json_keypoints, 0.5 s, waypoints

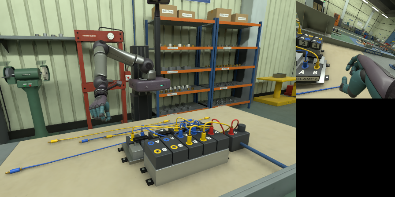R 516 -373 939, 37 15 -92, 86 -43 28, 10, tips 17 29 107, 17 65 108, 6 43 74, -10 40 66, -21 39 59. Base. Camera 1193 -436 1212, -90 35 -25, 37 93 -3
{"arm": {"points": [470.7, -391.1, 1048.8, 502.6, -366.8, 934.7, 528.4, -379.5, 943.1], "thumb": [17.2, 28.9, 106.8], "index": [17.5, 64.8, 107.8], "middle": [6.5, 43.1, 74.3], "ring": [-9.8, 40.2, 66.3], "little": [-21.1, 39.0, 59.4]}, "base": [0.0, 0.0, 0.000]}

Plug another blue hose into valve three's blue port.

{"arm": {"points": [451.1, -398.1, 1028.8, 451.3, -436.4, 914.1, 481.2, -439.3, 919.1], "index": [17.1, 64.9, 107.6], "middle": [6.5, 43.2, 74.5], "ring": [-9.9, 40.5, 65.8], "little": [-20.9, 38.9, 59.4]}, "base": [-0.1, 0.0, 0.000]}
